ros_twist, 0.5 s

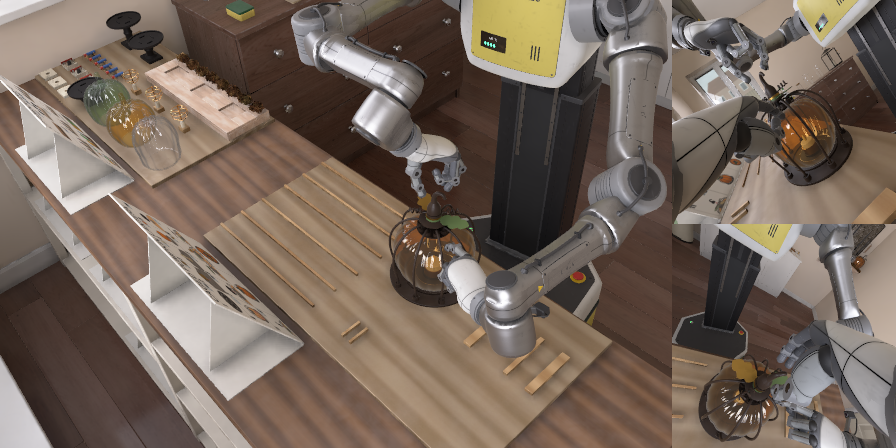R 560 75 1048, 0 1 -100, -87 49 0, 36, tips 14 25 134, 25 77 135, 7 77 135, -11 43 71. L 626 169 889, -28 -52 -81, 38 72 -59, 0, tips 27 -85 102, 31 -119 130, 5 -44 70, -11 -41 63. Base. Camera 1386 620 1903, -51 -51 -69, -63 77 -10

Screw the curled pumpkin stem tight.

right_twist: {linear: {x: -0.002, y: 0.002, z: -0.017}, angular: {x: 0.00, y: 0.01, z: 1.76}}
right_gripper: {position: 0.036}
right_thumb: {thumb_x: 0.000, thumb_y: 0.000, thumb_z: 0.000}
right_index: {index_x: 0.000, index_y: 0.000, index_z: 0.000}
right_middle: {middle_x: 0.000, middle_y: 0.000, middle_z: 0.000}
right_ring: {ring_x: 0.000, ring_y: 0.000, ring_z: 0.000}
left_twist: {linear: {x: 0.000, y: 0.001, z: 0.000}, angular: {x: 0.00, y: 0.00, z: 0.00}}
left_gripper: {position: 0.000}
left_thumb: {thumb_x: 0.000, thumb_y: 0.000, thumb_z: 0.000}
left_index: {index_x: 0.000, index_y: 0.001, index_z: 0.002}
left_middle: {middle_x: 0.000, middle_y: 0.000, middle_z: 0.000}
left_ring: {ring_x: 0.000, ring_y: 0.000, ring_z: 0.000}
cmd_vel: {linear: {x: 0.000, y: 0.000}, angular: {z: 0.000}}
